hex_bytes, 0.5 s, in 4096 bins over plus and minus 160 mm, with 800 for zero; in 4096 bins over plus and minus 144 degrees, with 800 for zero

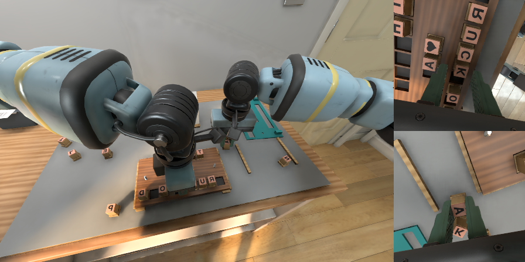R 96 361 286, 0 100 0, -100 0 -3, 17. L -38 340 147, -1 100 0, 21 0 -98, 34. Base. Head 0 47. Camera 1223, 0 73 68, 100 0 0

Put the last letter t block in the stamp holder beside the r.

8A49DB5D87FF802936FFF41156D7477FD801625B01800800800800800
